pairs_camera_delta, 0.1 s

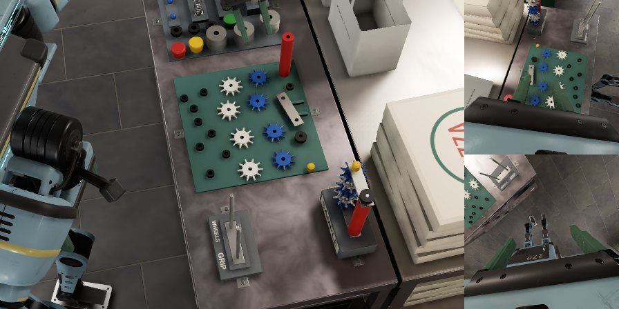R -236 86 1034, 0 51 86, -21 84 -50, 110. L 53 -263 1446, 29 88 37, -95 31 1, 42. Base. Camera 1334, 0 -52 -86

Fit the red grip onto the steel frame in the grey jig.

R: position x=+0 y=+0 z=+0 | L: position x=+33 y=-17 z=+28 rotation rx=-5.2 ry=-10.0 rz=-11.5 | base forward=+0 left=+0 turn_left=+0.0
